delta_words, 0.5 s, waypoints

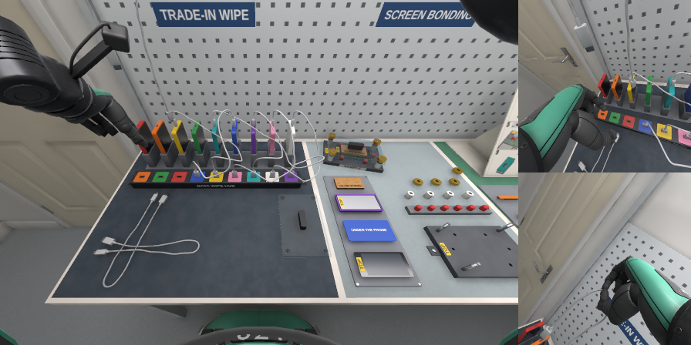R -245 -36 418, -38 82 43, -53 -57 63, 0, tips 17 39 107, 19 52 108, 7 44 64, -10 42 57, -22 41 52. L -261 248 331, 22 96 19, 64 0 -77, 26, tips 15 -18 124, 15 -75 125, 6 -44 74, -10 -40 66, -21 -39 60. Base. Head 0 43. Camera 490, 0 74 67, 100 0 0

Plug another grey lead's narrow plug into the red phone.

R right 0 open 1t501505498i501495497m500500500r500500500l501499501 L right 0 open 1t500500500i499500500m500500500l500500500 B499556500
